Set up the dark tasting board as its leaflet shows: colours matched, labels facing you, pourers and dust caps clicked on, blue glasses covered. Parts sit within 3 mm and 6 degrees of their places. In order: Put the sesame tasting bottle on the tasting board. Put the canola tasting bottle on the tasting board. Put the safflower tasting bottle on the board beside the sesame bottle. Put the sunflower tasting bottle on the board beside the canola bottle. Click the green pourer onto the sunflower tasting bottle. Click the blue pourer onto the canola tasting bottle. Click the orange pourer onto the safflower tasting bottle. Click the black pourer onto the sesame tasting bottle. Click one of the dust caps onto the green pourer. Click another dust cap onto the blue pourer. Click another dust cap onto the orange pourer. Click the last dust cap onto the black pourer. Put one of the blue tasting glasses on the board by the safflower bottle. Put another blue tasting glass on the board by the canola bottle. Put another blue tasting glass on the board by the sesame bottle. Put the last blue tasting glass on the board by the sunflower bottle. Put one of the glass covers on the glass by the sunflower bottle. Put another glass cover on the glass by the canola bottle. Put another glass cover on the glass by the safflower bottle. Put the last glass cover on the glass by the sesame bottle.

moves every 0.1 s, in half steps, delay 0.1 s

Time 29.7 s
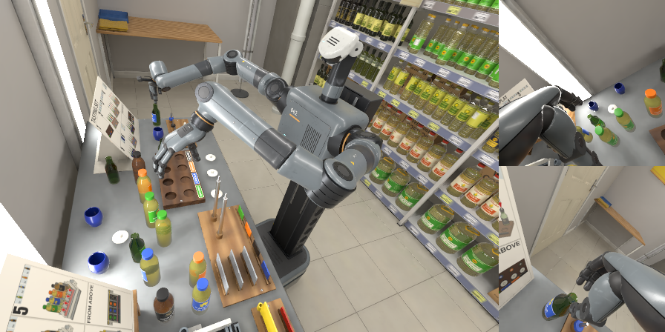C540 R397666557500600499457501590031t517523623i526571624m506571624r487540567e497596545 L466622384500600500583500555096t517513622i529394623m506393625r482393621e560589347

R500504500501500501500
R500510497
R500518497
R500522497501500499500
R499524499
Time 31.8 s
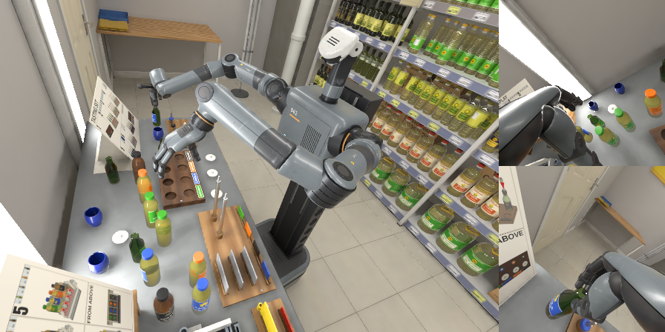C540 R397674557501600501457500591015t517530623i525562624m506561624r487540566e495600544 L466622384500600500583500555096t517513622i529394623m506393625r482393621e560589347

Rr500500497
Rm500491496r500500497
Ri499491497r500500497
hold
Rm500491497r500501497
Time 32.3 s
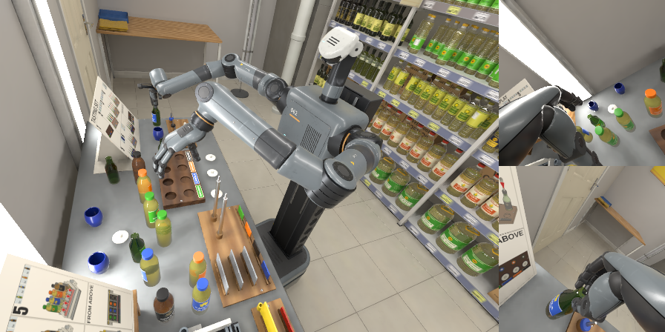C540 R397674557500600501457500591014t517531623i525562624m506561624r487540560e495600544 L466622384500600500583500555096t517513622i529394623m506393625r482393621e560589347

R501492496500498500500
R500484492500494500500
R500472480500486500500r500501498
R500464466500478500500
R501458453500470500500t502520494i499490497m500490496r500501499
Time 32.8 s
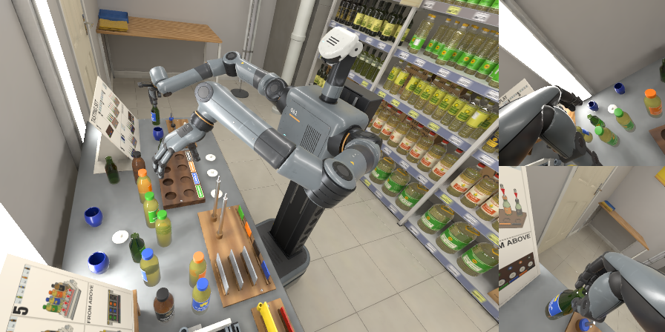C540 R397670553500600501451500587014t517531623i525562624m506561624r487542557e496598545 L466622384500600500583500555096t517513622i529394623m506393625r482393621e560589347

R500458446500466500500t502522492i499489496m500489495
R500456443500464500500t502524491i499488496m500488494r500501500
R500452443499462501500
R501452445497462500500
R503454443499462499500
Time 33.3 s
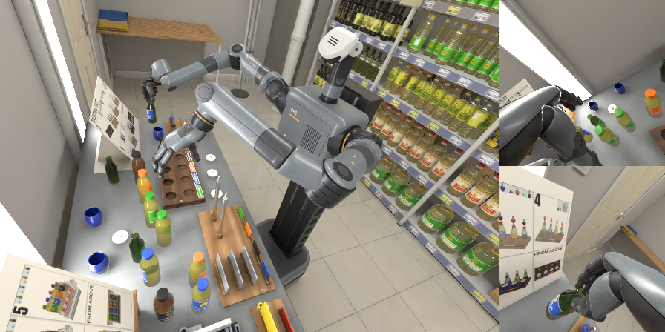C540 R396658539500600501425499566013t517531623i525562624m506561624r486543556e501589548 L466622384500600500583500555096t517513622i529394623m506393625r482393621e560589347

R503462443500462500500
R503470443500462500500
R504476445499464499500
R504482448499464499500
R505486446500462500500
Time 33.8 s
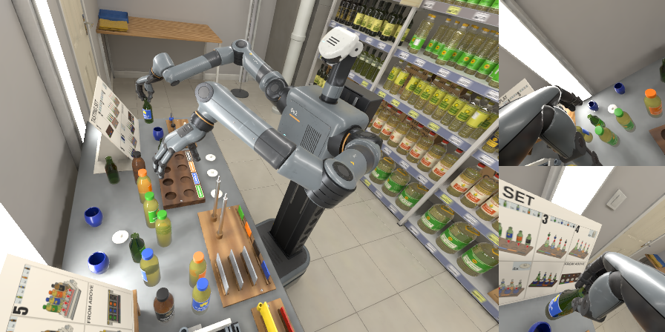C540 R397649522500600501406500533013t517531623i525562624m506561624r486543556e504584549 L466622384500600500583500555096t517513622i529394623m506393625r482393621e560589347

R507488445500462500500
R508488446499462499500
R510488448499464499500
R511486449499464501500
R511486449499462501500
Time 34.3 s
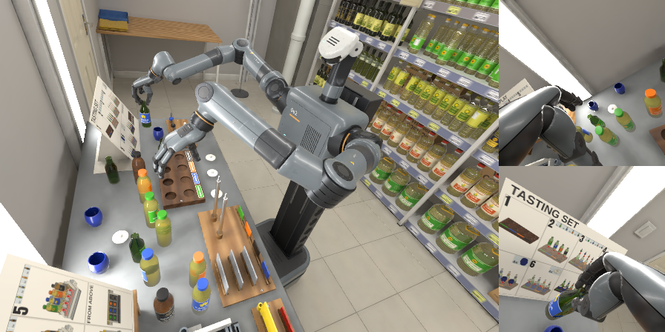C540 R399647509500600501400500502013t517532623i525562624m506561624r486543556e504583549 L466622384500600500583500555096t517513622i529394623m506393625r482393621e560589347

R514488449500462500500
R517490449499462499500
R517490449499462499500
R518488450500464500500
R520488452500464500500
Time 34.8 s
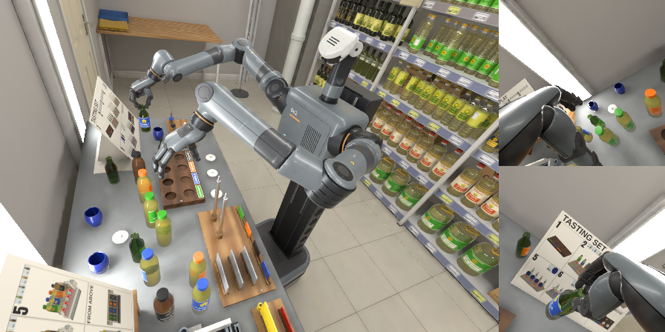C540 R403644495500600500406500466013t517532623i525562624m506561624r486543556e504583549 L466622384500600500583500555096t517513622i529394623m506393625r482393621e560589347

R521490453499462499500
R522492452499462499500
R524492453500462500500
R525490455500464500500
R528490455499462499500
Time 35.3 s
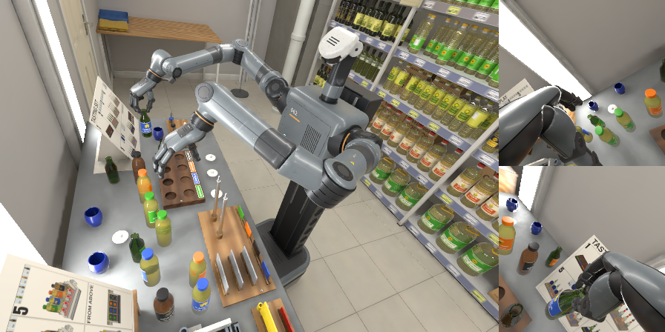C540 R409642483500600501423500436013t517531623i525562624m506561624r486543556e502584548 L466622384500600500583500555096t517513622i529394623m506393625r482393621e560589347

R528492455499462499500
R530492456500462500500
R531492457500462500500e487504490
R532498456499462499500e486506489
R534506457499464499500e486508489
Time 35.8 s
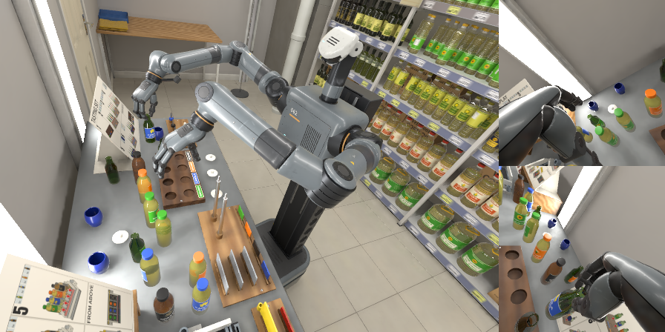C540 R418640469500600500454500411013t517532623i525562624m506561624r486543556e499586545 L466622384500600500583500555096t517513622i529394623m506393625r482393621e560589347

R535516459500464500500
R535522459500462500500
R537526457500462500500
R538530459500464500500
R538530459499464499500
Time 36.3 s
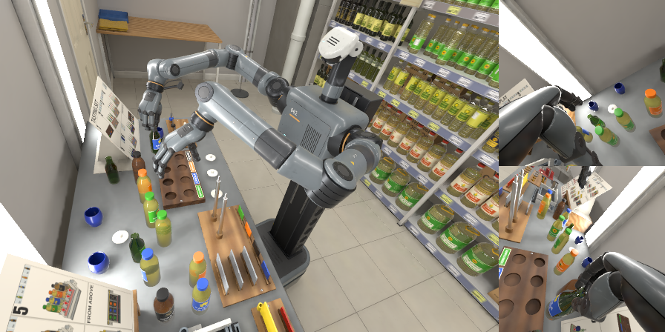C540 R427645459500600500484500401013t517532623i525562624m506561624r486543556e495589543 L466622384500600500583500555096t517513622i529394623m506393625r482393621e560589347

R539532460499462499500
R539534460500462500500
R539534460500462500500
R539530460500464500500
R539530463500466500500
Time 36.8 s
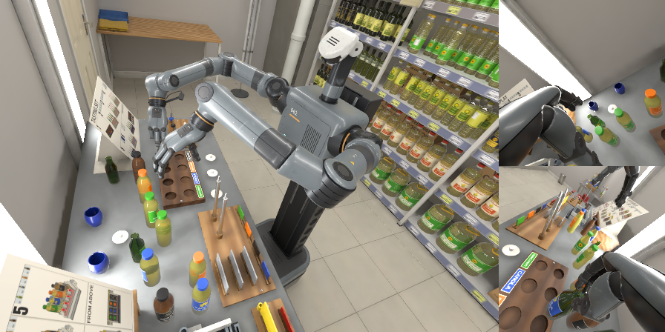C540 R437655448500600499519499402013t517532623i525562624m506561624r486543556e490597538 L466622384500600500583500555096t517513622i529394623m506393625r482393621e560589347

R535530467500468500500
R525526477500478500500
R514520486500488500500e491508486
R507512493500494500500
hold
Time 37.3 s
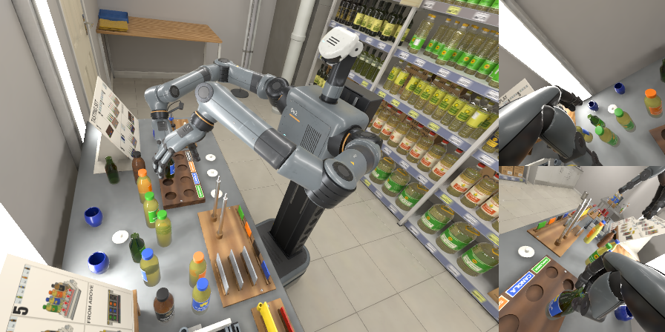C540 R444662442500600500539500408013t517532623i525562624m506561624r486543556e486602532 L466622384500600500583500555096t517513622i529394623m506393625r482393621e560589347

hold
hold
R499502490
R497506480
R497510480500498500500
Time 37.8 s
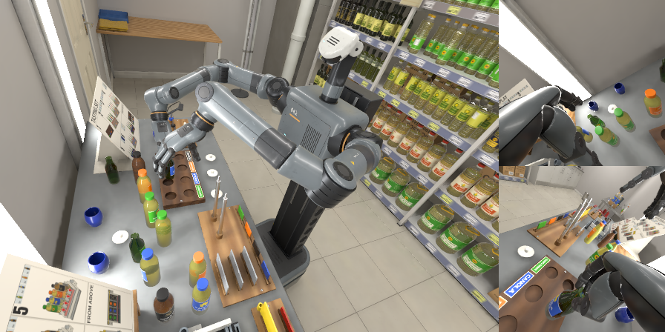C540 R444662440500600499540499408013t517532623i525562624m506561624r486543556e485603531 L466622384500600500583500555096t517513622i529394623m506393625r482393621e560589347

R497512486
R499512493
R500510500
R501508501
R500508500
